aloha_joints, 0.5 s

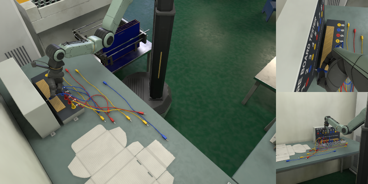R joints -55 43 71 -2 -95 127, 503 620 907, -2 75 -66, 38 -60 -70, 0, tips 22 42 129, 25 68 132, 8 54 76, -13 52 68. Torso joints 595. Base. Camera 28 1259 1761, 1 -63 -78, -100 -2 0
[-0.958, 0.744, 1.242, -0.035, -1.663, 2.213, 0.00, 0.022, 0.042, 0.129, 0.025, 0.068, 0.132, 0.008, 0.054, 0.076, -0.013, 0.052, 0.068, 0.595, 0.000, 0.000, 0.000]

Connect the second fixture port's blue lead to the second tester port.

[-0.954, 0.787, 1.174, -0.027, -1.669, 2.222, 0.00, 0.027, 0.071, 0.110, 0.031, 0.040, 0.110, 0.008, 0.054, 0.076, -0.013, 0.052, 0.068, 0.595, 0.000, 0.000, -0.001]
